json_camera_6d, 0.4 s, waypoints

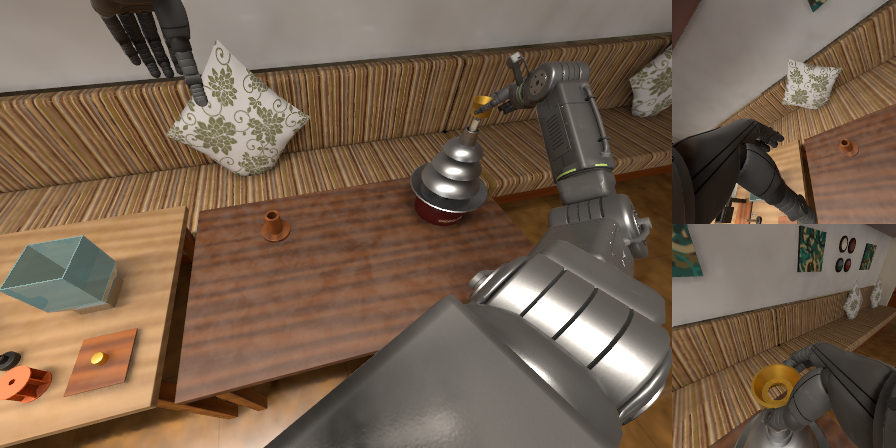R 388 -305 682, -48 14 87, 68 -57 46, 41, tips 14 11 104, 20 65 105, 5 64 105, -8 35 47, -18 35 42. L -170 -163 296, 0 64 77, 58 63 -52, 81, tips 13 10 103, 18 -89 104, 3 -90 105, -11 -90 102, -24 -88 86. Camera 728, 0 -64 -77
{"right": {"position": [0.388, -0.305, 0.682], "rotation": [-0.556, -0.813, -0.174, 0.682, -0.566, 0.464], "gripper": 0.041, "thumb": [0.014, 0.011, 0.104], "index": [0.020, 0.065, 0.105], "middle": [0.005, 0.064, 0.105], "ring": [-0.008, 0.035, 0.047], "little": [-0.018, 0.035, 0.042]}, "left": {"position": [-0.170, -0.163, 0.296], "rotation": [0.812, -0.449, 0.372, 0.583, 0.626, -0.518], "gripper": 0.081, "thumb": [0.013, 0.010, 0.103], "index": [0.018, -0.089, 0.104], "middle": [0.003, -0.090, 0.105], "ring": [-0.011, -0.090, 0.102], "little": [-0.024, -0.088, 0.086]}}

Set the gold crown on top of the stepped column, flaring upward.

{"right": {"position": [0.387, -0.299, 0.690], "rotation": [-0.556, -0.811, -0.182, 0.681, -0.570, 0.459], "gripper": 0.027, "thumb": [0.014, 0.030, 0.101], "index": [0.020, 0.055, 0.104], "middle": [0.005, 0.055, 0.103], "ring": [-0.009, 0.036, 0.047], "little": [-0.018, 0.035, 0.042]}, "left": {"position": [-0.171, -0.163, 0.296], "rotation": [0.812, -0.450, 0.371, 0.583, 0.626, -0.518], "gripper": 0.081, "thumb": [0.013, 0.010, 0.103], "index": [0.018, -0.089, 0.104], "middle": [0.003, -0.090, 0.105], "ring": [-0.011, -0.090, 0.102], "little": [-0.024, -0.088, 0.086]}}
